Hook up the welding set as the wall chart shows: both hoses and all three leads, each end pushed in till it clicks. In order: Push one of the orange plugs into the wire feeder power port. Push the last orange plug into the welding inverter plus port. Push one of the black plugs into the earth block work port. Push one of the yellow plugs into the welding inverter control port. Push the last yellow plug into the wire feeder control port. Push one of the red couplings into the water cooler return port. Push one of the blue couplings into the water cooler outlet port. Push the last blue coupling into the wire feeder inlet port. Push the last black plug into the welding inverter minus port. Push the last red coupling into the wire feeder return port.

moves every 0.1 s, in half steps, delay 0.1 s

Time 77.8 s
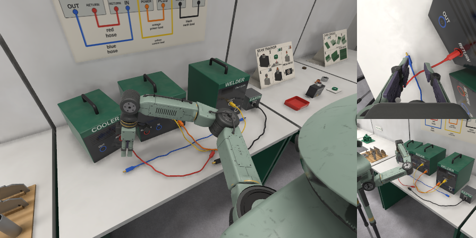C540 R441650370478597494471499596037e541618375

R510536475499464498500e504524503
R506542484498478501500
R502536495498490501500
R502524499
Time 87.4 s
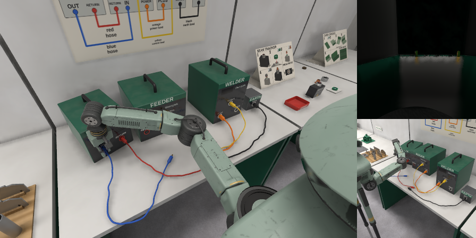C540 R412658379486598516572499569018e509618368

R500500500502500504500
hold
hold
hold
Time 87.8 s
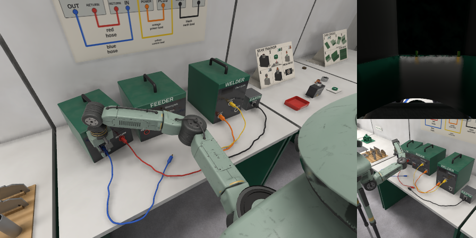C540 R412658379485597516572500569017e510618368

hold
R500500500
R504500498
hold
R503500496500500500500
hold
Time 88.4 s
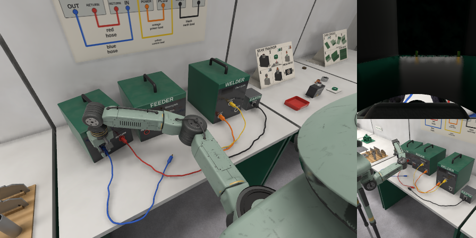C540 R412659379484597517572500569017e510618368

hold
R500500500500500500500
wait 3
R500500500500500500519
hold
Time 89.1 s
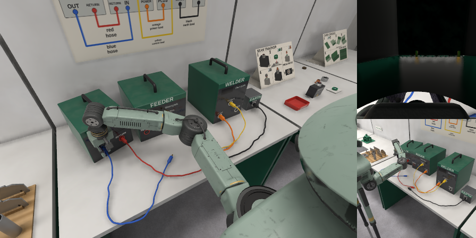C540 R412659379484597517572500569018e510619368

hold
hold
hold
hold
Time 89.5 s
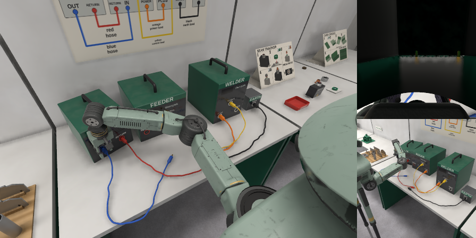C540 R412659379484597517572500569037e510619368

R504492498
R506474495499500498500
R513454489499502498500
R523436487500506500500
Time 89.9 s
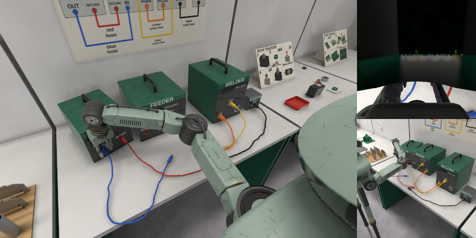C540 R413655378484597517572500569037e510618368

R543436488500514500500
R569450491500526500500e548466512
R590472497499538498500e572466516
R604490499499546498500e587460516
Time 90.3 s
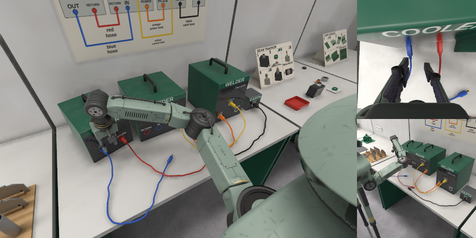C540 R424643375486597519581500558037e516611370

R608504499499550498500e591472514
R611510500499552498500e587486511
R611514500497552499500e587494509
R612516502497552499500e592474498
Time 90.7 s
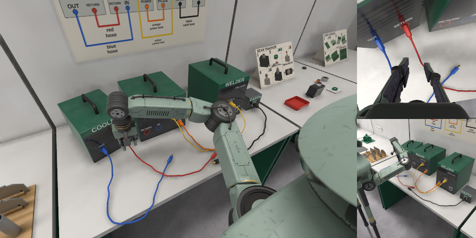C540 R446644375494597523597500526037e535606372

R609520501497552499500e591468492
R611524500499554498500e591480490
R611530500499552498500e586498490
R603534502497550499500e582506490
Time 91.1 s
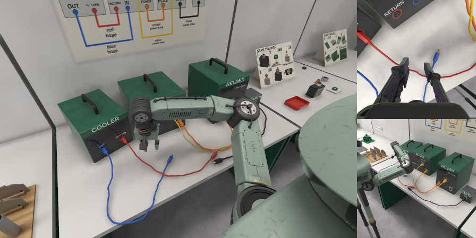C540 R469648375502597523599501489037e555601371

R588538502497542499500e570510489
R560538500498528496500
R529536500499514498500
R511532499
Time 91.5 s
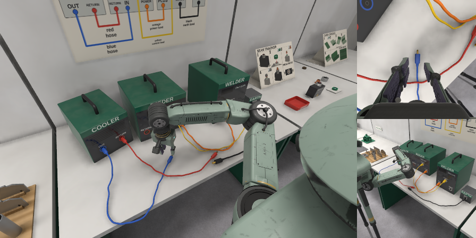C540 R485656375508597521593500464037e569603369

R504526500
R500512500
hold
hold
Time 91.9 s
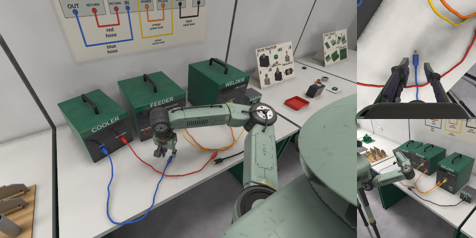C540 R486660375509597521593500463037e571606369

hold
R499514503
R498528505
R500538504500498500500
R501540502
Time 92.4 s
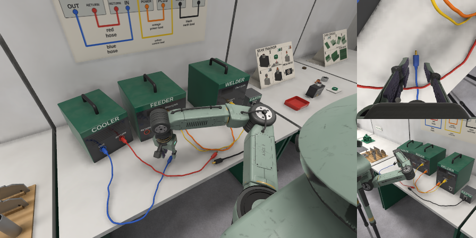C540 R486663376509597521593500463037e570607370

R500536500
R499528498e499508503
R500518500
R500510500
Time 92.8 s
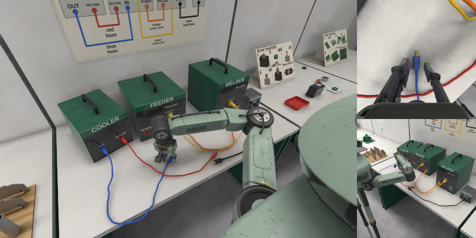C540 R486670376509597521593500464037e571611371

hold
hold
R500502500500500500464
hold
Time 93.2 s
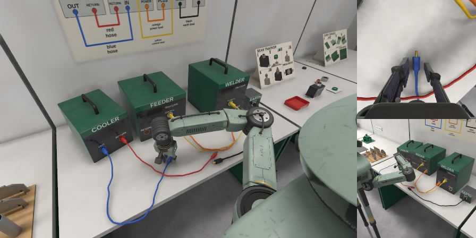C540 R486671376508597521593500463037e571611371

hold
R500502500499500498500
hold
hold
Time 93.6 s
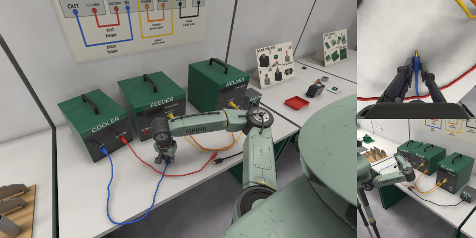C540 R486671376509597521593500463018e570611371

hold
hold
R503482501
R501462502500498500500
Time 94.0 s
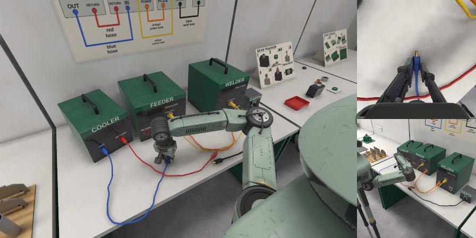C540 R486671376509597521593499463017e570611371

R499446512500488500500
R498448523500474500500
R495462536500462500500e513492494
R493478546500452500500e516502497
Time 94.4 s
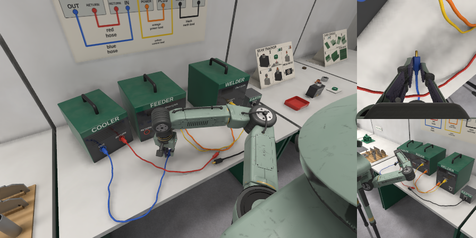C540 R485660380505597522598500480017e572608370

R494490547500450500500e517514498
R495494549501448502500e517520498
R493496550501448502500e515520499
R491498551503448501500e510520502
